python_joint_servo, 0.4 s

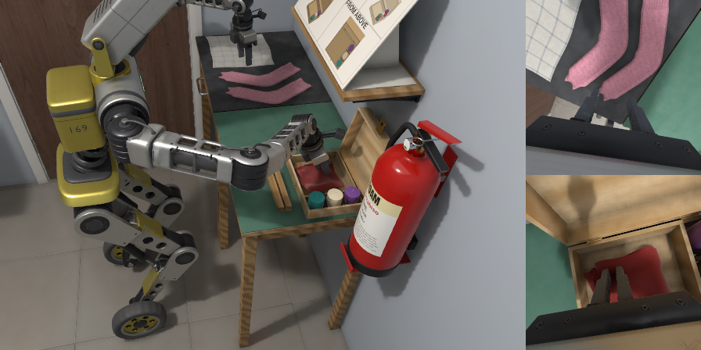R joints 91 38 -103 82 -112 61 -121, 610 -225 23, 46 -6 -88, -11 -99 0, 12. L joints 105 49 -97 93 -84 91 52, 493 257 142, 9 1 -100, 16 -99 0, 49. Torso joints 318. Base. Camera 53 -1061 991, 27 64 -72, 94 -32 6
right.servo_j([1.583, 0.669, -1.801, 1.432, -1.951, 1.066, -2.117])
right.gripper.move(0.012)
left.servo_j([1.841, 0.863, -1.694, 1.619, -1.462, 1.590, 0.908])
left.gripper.move(0.049)
torso.move(0.318)
base.move(0.000, 0.000, 0.000)

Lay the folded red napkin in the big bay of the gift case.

right.servo_j([1.633, 0.673, -1.778, 1.465, -1.914, 1.129, -2.123])
base.move(0.000, 0.000, 0.001)
